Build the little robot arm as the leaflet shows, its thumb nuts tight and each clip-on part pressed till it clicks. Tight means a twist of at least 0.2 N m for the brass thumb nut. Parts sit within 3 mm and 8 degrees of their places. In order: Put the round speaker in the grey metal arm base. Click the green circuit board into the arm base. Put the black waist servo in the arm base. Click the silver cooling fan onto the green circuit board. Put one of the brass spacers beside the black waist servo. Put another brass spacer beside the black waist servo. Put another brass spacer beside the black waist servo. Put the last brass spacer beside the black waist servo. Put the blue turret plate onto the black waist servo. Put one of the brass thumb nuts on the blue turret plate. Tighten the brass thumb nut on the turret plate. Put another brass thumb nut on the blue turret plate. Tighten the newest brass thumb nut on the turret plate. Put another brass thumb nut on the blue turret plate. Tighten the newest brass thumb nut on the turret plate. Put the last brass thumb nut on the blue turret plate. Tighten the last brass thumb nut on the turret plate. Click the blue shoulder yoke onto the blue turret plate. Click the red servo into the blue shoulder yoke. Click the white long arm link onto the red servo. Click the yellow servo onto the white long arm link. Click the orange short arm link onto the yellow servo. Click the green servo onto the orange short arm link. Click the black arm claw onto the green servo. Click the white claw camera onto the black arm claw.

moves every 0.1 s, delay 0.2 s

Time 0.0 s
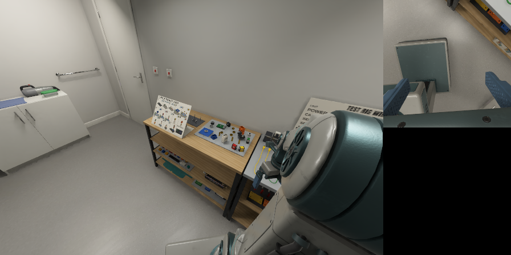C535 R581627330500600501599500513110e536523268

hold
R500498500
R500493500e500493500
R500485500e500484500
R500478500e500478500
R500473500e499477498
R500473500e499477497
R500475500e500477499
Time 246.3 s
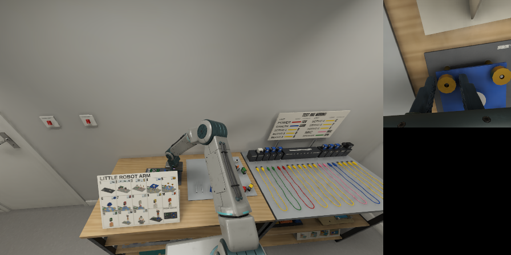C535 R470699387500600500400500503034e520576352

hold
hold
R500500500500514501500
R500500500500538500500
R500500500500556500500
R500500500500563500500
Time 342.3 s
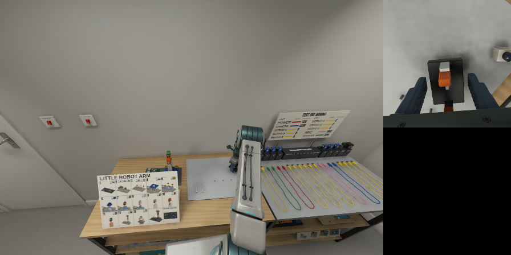C535 R580704411500600501575499566059e559582353

hold
R500500500500500500460
R500500500499500500460
R500500500499500500460
R500500500500500500490
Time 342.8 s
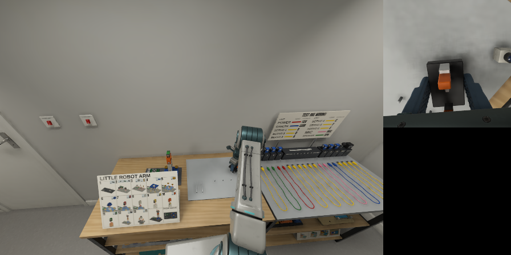C535 R580705412500600501575499566046e559583353

R500500500501500500490
R500500500500500500490
hold
hold
hold
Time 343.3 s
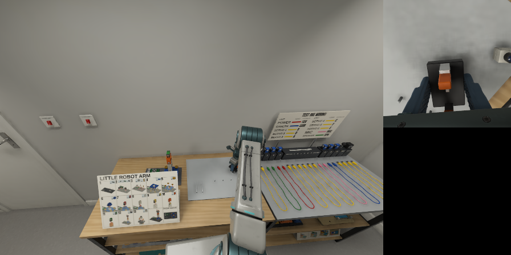C535 R580705412500600501575500566046e559583353

hold
R499490499
R498479499
R491465499500498500500e488474491
R483458499500496500500
R468458497500493500500
R458463495500491500500
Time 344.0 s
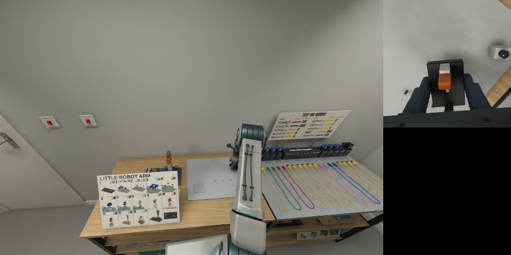C535 R579698411500600501575500566046e557578351

R450469494500490500500
R448471494499489500500
R447472494499488500500
R446472495500488500500
R446472495500489500500
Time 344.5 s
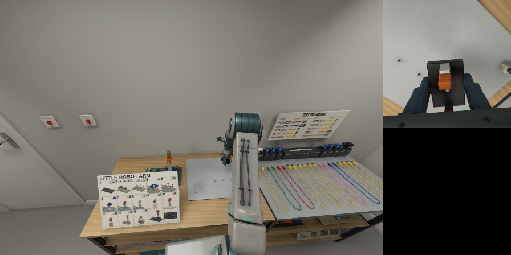C535 R558679409500600501564499577046e545562344

R447472494500489501500
R447473494500489501500
R447473494500488500500
R447472495499488500500
R447472495499489500500
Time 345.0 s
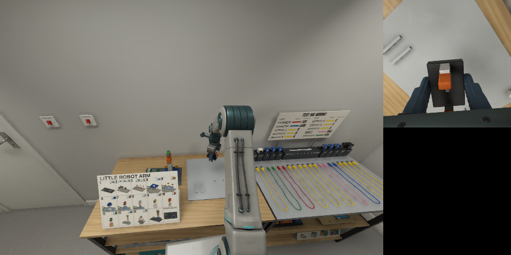C535 R531665405499600501547499588046e533551336

R448472495500489500500
R447473494500489500500
R446472494500488500500
R447473495500489500500
R447472495500489501500
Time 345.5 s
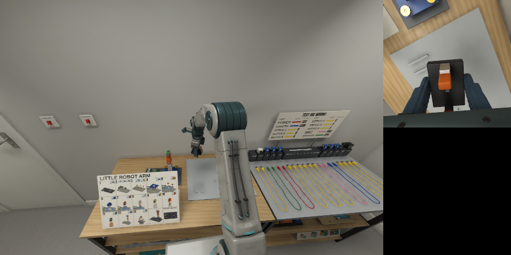C535 R504651402500600501528499596046e523546329

R448473495500489501500e480499493
R448473495500488500500
R450476495500489500500
R455483495500491500500
R463492496500492500500
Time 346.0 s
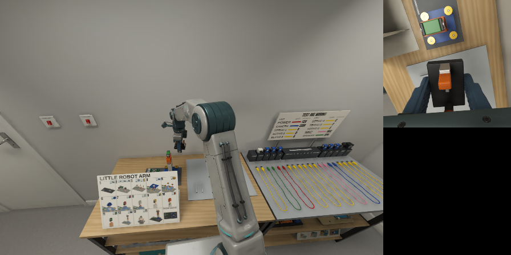C535 R477637399499600501508499600046e513545325

R474506497500494500500
R485518498
R494519500500499501500
R499513500
hold
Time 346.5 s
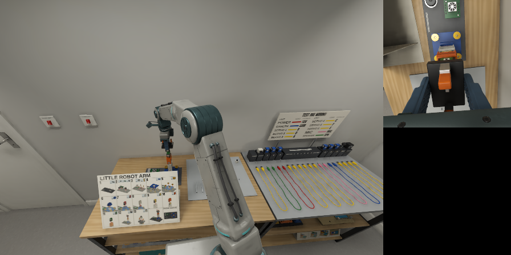C535 R460636396499600501496499600046e506548327

hold
hold
R500500500
hold
R500502500
R501506500
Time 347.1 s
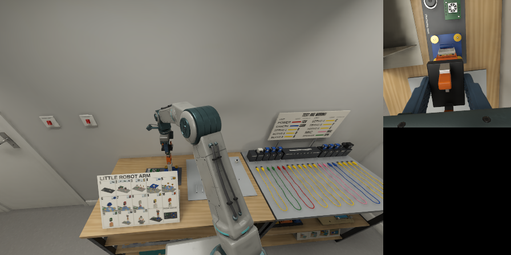C535 R460640396499600501496499600046e506549327

R501509500
R501510501
R500510500
R500513500
R500513500
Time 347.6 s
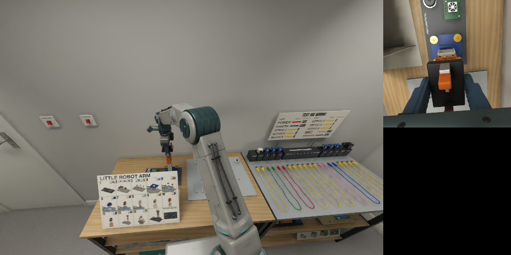C535 R460643397499600501496499600046e506550328

R500511500
R500506500
hold
hold
R500505500
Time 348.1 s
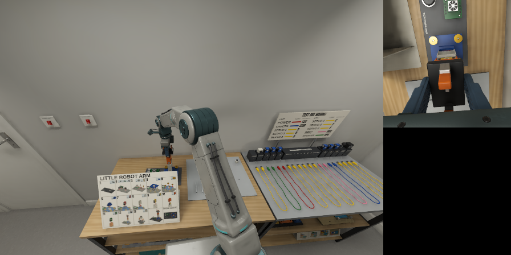C535 R460648397499600501496499600046e505552330

R500507500
R500510500
R500512500
R500513500
R500514500
hold
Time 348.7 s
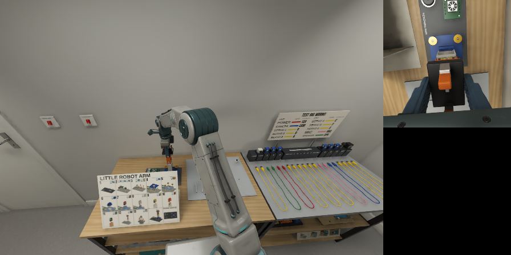C535 R460648397499600501496499600046e504552331

hold
R500510500
R500506500
R500502500
R500498500
R500497500
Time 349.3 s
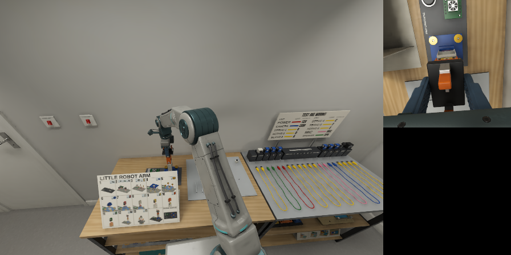C535 R460648397499600501496499600046e505552330

R500496500
hold
hold
R500496500501500500510
R500496500501500500509
hold
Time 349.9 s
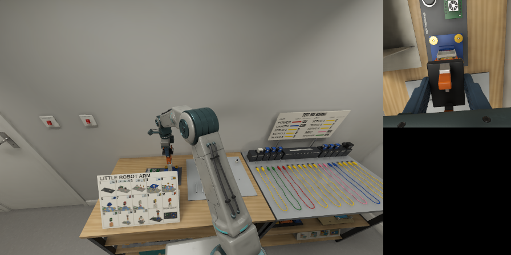C535 R460648396499600500496500600051e505552330

hold
R500496500
R500486500
R502473500
R505462501
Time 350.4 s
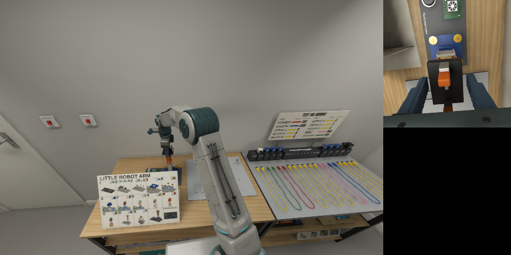C535 R460646397499600501496499600055e505551329

R514461503499498500475
R527468506499496500500
R540485510500495500500
R549503512500495500500
R552516512500494500500
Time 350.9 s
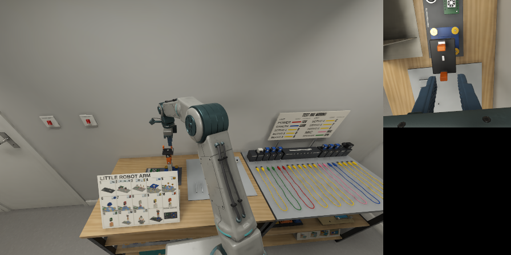C535 R468629398499600501492499600030e510546325

R553523513499494499500
R552524513500493499500
R552525512500494500500
R552524512500494500500
R553525512500494500500
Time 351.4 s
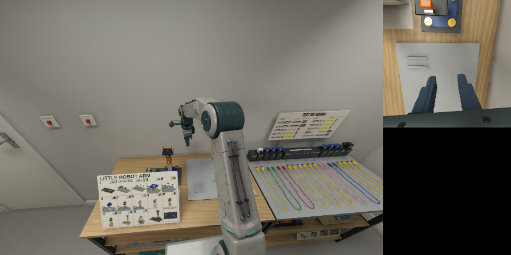C535 R493638405499600501481499598030e521546328

R552525513500493500500
R552525513500494500500
R552525512500494500500
R552525513501494500500
R552524513501494499500
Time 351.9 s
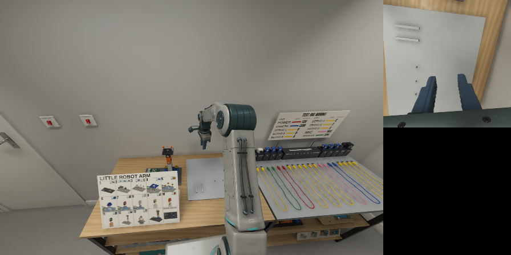C535 R520651412499600500471499596030e533550335

R552525513500494499500e522519514
R552525512500494500500e523521514
R552525512500494500500
R553524513501494500500
R552524513501494500500
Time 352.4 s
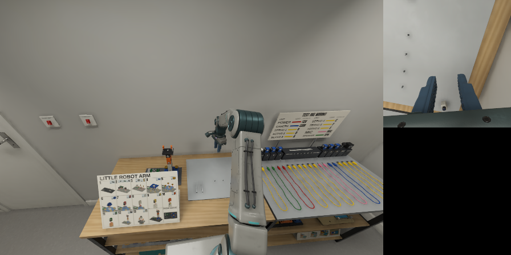C535 R546663419499600501461499592030e545559342

R552525513500494500500
R551525513500493500500
R552526513500493499500
R551526512501494499500
R545528511501495500500
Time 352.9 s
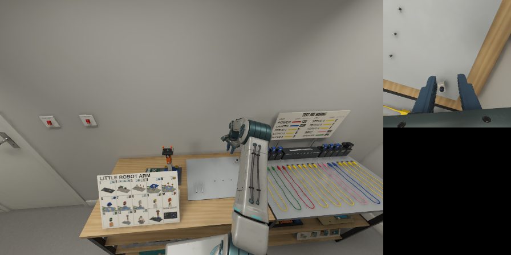C535 R573676426499600501450499587030e560574348

R536532509501496500500
R523534506500497500500
R512531503
R504524502
R501516501
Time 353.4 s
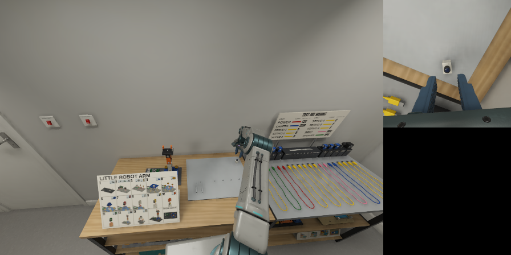C535 R591691431499600501444499583030e570594353

R499509500
hold
hold
hold
R500500500
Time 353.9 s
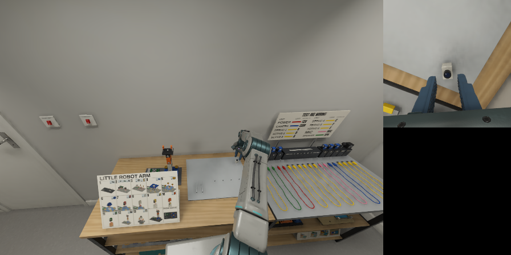C535 R591698431500600501444499583030e571600354

R500502500
R500510500500499500500
R500519501
R500525501
R499526500
R500520500
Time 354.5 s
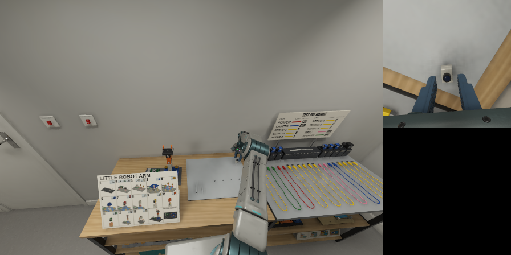C535 R591702431500600501443499582030e571603355

R500513500
R501506500
R500502500
hold
R500500500501500500470
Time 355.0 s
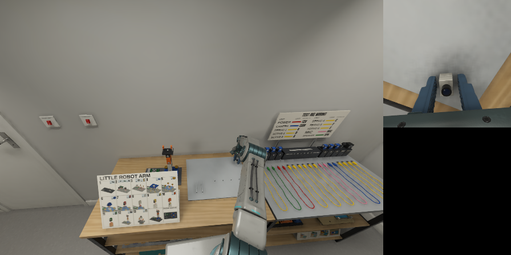C535 R591710431500600501444499583030e571610356

hold
hold
hold
hold
hold
R500490500
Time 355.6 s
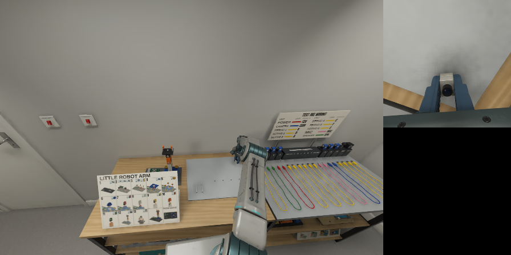C535 R591710431500600502444498583018e571610355

R499478499
R495464498
R489456497499501500500
R479451496499502500500
R470452493499504500500
R461457490500505500500
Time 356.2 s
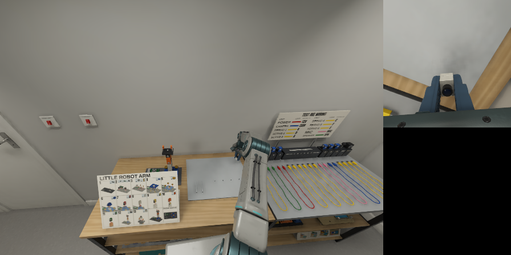C535 R589698431500600502444498583018e570598354

R454464488500506500500
R450470487499506500500
R448472487499506500500
R448473487500506500500
R448473487500506501500e469469488
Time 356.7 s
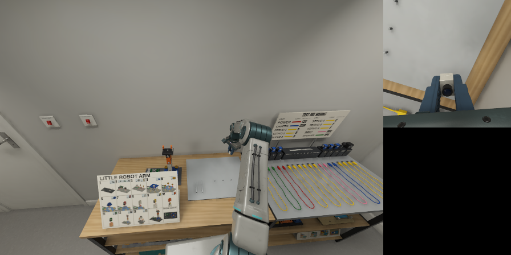C535 R570677426500600502451499587018e560575349

R449473487499506501500
R449473487499506500500
R448474487500506500500
R448473487500507500500
R448473487500507500500
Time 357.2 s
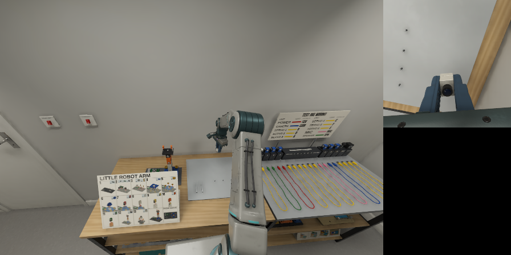C535 R543664419500600501461499592018e545560342

R448473487500506500500
R448473487500506500500
R448473487499506500500
R448474488499506501500
R448474488500506501500
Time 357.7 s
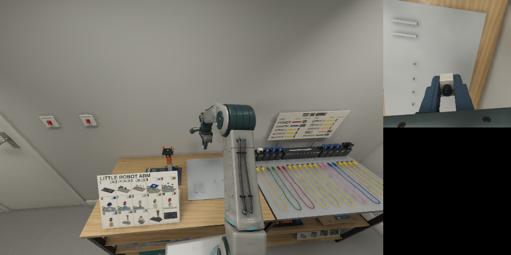C535 R517650411500600502472498596018e532550334

R449474487500506500500
R448473487500506500500
R448473487500507500500
R448474488500507500500
R449477487500506500500
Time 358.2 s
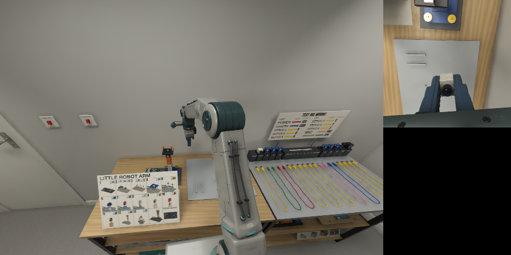C535 R491637405500600501482499598018e520545328

R450485488500505500500
R458501490500505500500
R468517492500504500500
R481526495
R491527498500501501500
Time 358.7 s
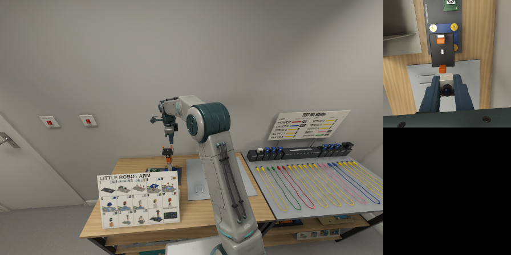C535 R466628398500600501493499600018e510546325

R497521499
R500513500
R500506500
hold
hold
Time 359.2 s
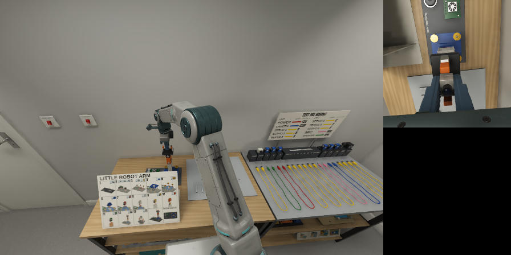C535 R460639396499600501495499600018e506549327

hold
R500503499
R500507499
R501509499
R501508500
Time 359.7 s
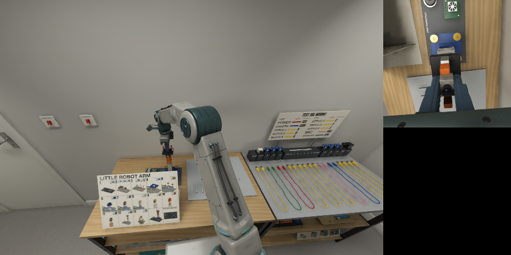C535 R460641396499600501495499600018e506549328

R501506500
R500505500
R500503500
hold
hold
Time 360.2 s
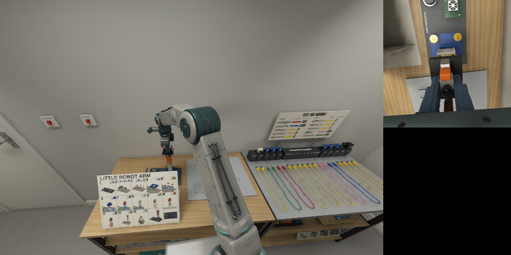C535 R460644396499600501495499600018e506550329

R500504500
R500506500
R500508500
R500510500
R500511499
R500511499
hold
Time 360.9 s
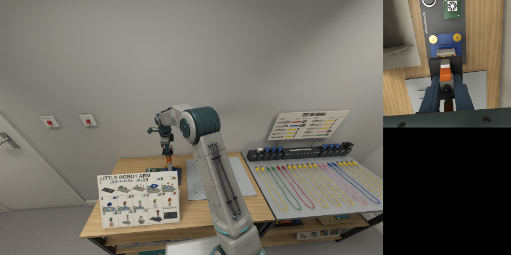C535 R460644397499600502495498600018e505550329

R501511500
R501508500
R501504500
R500501500
R500498500
R501496500
hold
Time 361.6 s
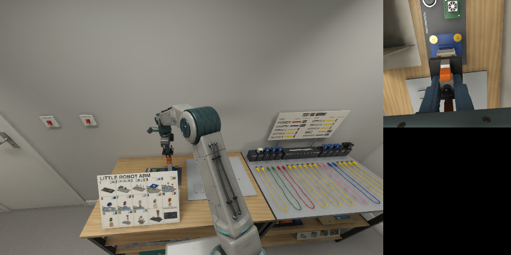C535 R460644396499600501495499600018e506550329

R501496499
hold
hold
hold
R501496500500500499510
R501496500500500499509
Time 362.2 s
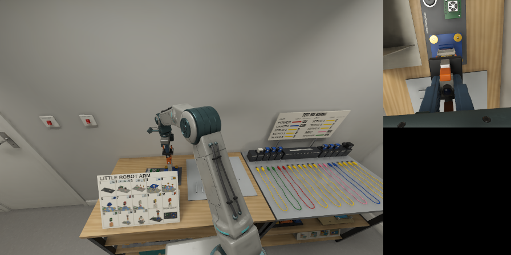C535 R460644396499600501495499600018e506550328

hold
hold
R500496500
R500485499
R502473495
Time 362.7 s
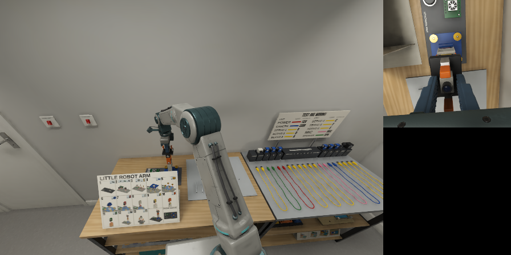C535 R460643396500600501495499600027e506550328

R506465489
R513465477499500500540
R521470463499500500540
R525477455499500500540
R525481455499500500540
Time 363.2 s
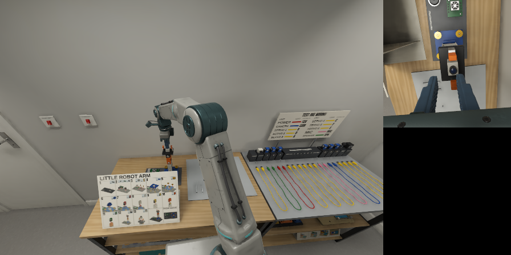C535 R463630392500600501495499600032e509543321

R521485462499500499538
R517489470
R513492478
R509495485
R504497492
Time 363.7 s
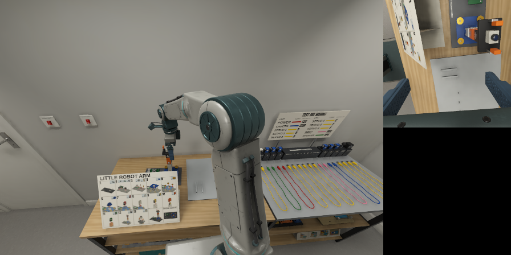C535 R474621372500600501495499600110e519531303

R501499497
hold
hold
hold
hold
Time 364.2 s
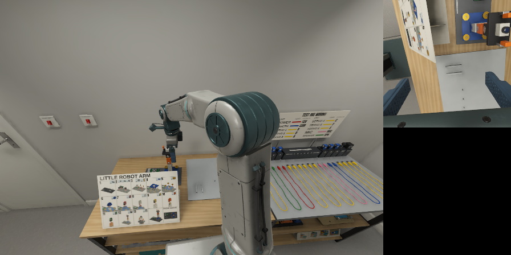C535 R477619368500600500495500600110e520529298

hold
hold
hold
hold
hold
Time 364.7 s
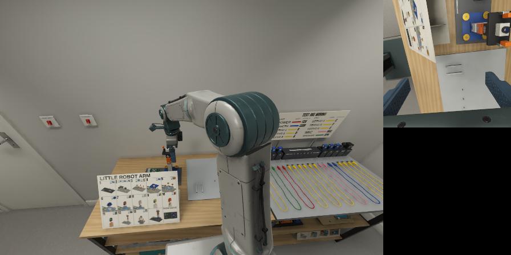C535 R476619368500600500495500600110e520529299

done
